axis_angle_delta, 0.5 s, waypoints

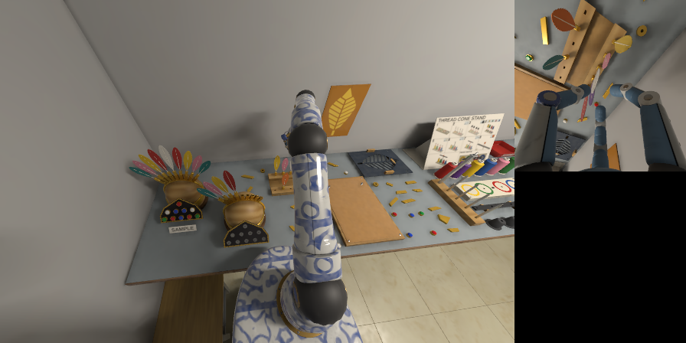R 645 -113 1049, 0 0 -100, 100 0 0, 34, tips 0 -25 146, 22 13 146, -21 13 146. Base. Camera 18 143 1609, 67 -7 -74, -11 -99 0

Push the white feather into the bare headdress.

position: -0.2 -0.3 -4.1; rotation: -0.14 -0.24 0.96 0.2; gripper: 3.4; thumb: 0.0 -0.1 0.0; index: 0.0 0.0 0.0; middle: 0.1 -0.1 0.0
base: 0.0 0.0 0.0
